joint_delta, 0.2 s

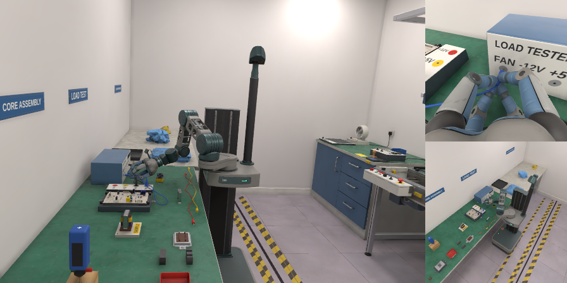R joints 43 111 58 115 -65 -3 53, 16 -532 49, 31 -86 -41, -78 2 -63, 0, tips 0 -9 156, 19 0 157, 0 10 157, -6 0 157. Torso joints 575. Base. Camera 1808 -324 607, -97 14 -18, 13 99 6

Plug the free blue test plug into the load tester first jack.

R502490500495503497508500t500528479i457500466m500458462r542500460 B500500500
